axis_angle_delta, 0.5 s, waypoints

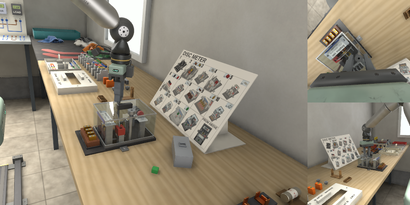R 505 -151 126, 0 0 -100, 58 81 0, 31. Base. Camera 229 -834 414, 49 79 -38, 87 -49 10

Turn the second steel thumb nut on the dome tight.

position: 0.0 0.0 0.0; rotation: 0.00 0.01 1.00 4.9; gripper: 1.4
base: 0.0 0.0 0.0
